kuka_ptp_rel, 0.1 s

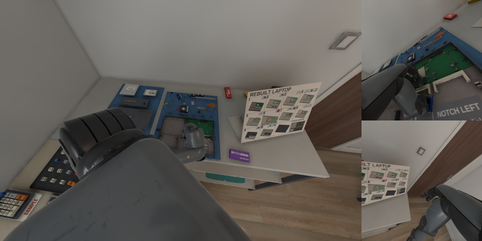R joints 59 74 -26 98 -108 88 -149, 581 -242 430, 0 0 -100, 100 0 0, 96, tips 17 -13 122, 29 106 123, 6 107 125, -18 107 121. L joints -23 19 -29 120 -32 -87 83, 375 264 22, 1 1 -100, -57 -82 -2, 8, tips 18 -28 108, 25 -62 107, 6 -43 73, -13 -40 65. Torso joints 737. Base. Head 48 55. Camera 98 52 661, 39 43 -82, 74 -68 0

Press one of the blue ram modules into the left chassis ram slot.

R: PTP_REL {A1 -0.16, A2 0.18, A3 0.14, A4 0.12, A5 0.13, A6 -0.06, A7 -0.01}
L: PTP_REL {A1 -0.04, A2 -0.02, A3 -0.07, A4 0.24, A5 -0.19, A6 -0.10, A7 -0.01}
L: GRIP(12.2)
